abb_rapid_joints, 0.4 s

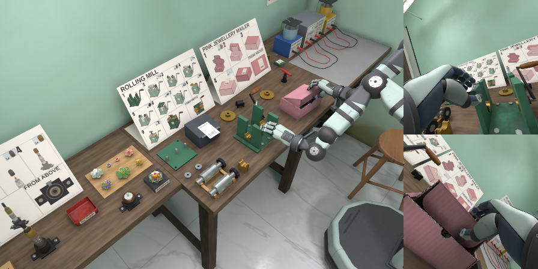R joints 114 -13 38 92 63 48 31, 618 -26 97, 61 -6 -79, 79 -8 61, 30, tips 13 19 105, 18 61 105, 3 61 105, -11 62 102. L joints 106 -17 -45 110 -2 82 78, 599 346 140, 78 -27 -56, -62 -45 -64, 29, tips 13 -19 104, 18 -61 105, 3 -61 105, -10 -61 103. Torso joints 676. Base. Camera 200 1129 996, 49 -48 -72, -72 -70 -2
T_ROB_R: MoveAbsJ [113.5,-13.5,37.8,92.0,63.4,48.2,30.7], vmax, fine, tool0;
T_ROB_R: g_MoveTo 29.6;
T_ROB_R: Set_thumb [12.7,18.7,104.6];
T_ROB_R: Set_index [18.0,60.9,105.4];
T_ROB_R: Set_middle [3.1,60.9,105.1];
T_ROB_R: Set_ring [-10.6,62.3,102.1];
T_ROB_L: MoveAbsJ [106.2,-17.1,-45.2,110.1,-1.6,82.2,77.6], vmax, fine, tool0;
T_ROB_L: g_MoveTo 29.5;
T_ROB_L: Set_thumb [12.9,-18.6,104.1];
T_ROB_L: Set_index [17.5,-60.8,104.9];
T_ROB_L: Set_middle [2.9,-60.6,105.2];
T_ROB_L: Set_ring [-10.5,-60.9,102.6];
Set_torso [676.3];
Set_base [0.0,0.0,0.0];

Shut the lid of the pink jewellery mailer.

T_ROB_R: MoveAbsJ [115.2,-9.3,41.0,93.3,58.6,41.3,23.0], vmax, fine, tool0;
T_ROB_R: g_MoveTo 32.1;
T_ROB_R: Set_thumb [13.5,17.7,104.3];
T_ROB_R: Set_index [18.1,62.6,105.5];
T_ROB_R: Set_middle [3.1,63.2,105.2];
T_ROB_R: Set_ring [-10.6,63.9,102.1];
T_ROB_L: MoveAbsJ [90.8,-8.5,-60.9,89.0,0.6,78.4,76.1], vmax, fine, tool0;
T_ROB_L: g_MoveTo 29.3;
T_ROB_L: Set_thumb [13.0,-18.4,104.1];
T_ROB_L: Set_ring [-10.4,-61.0,102.5];
Set_base [0.1,0.1,0.0];
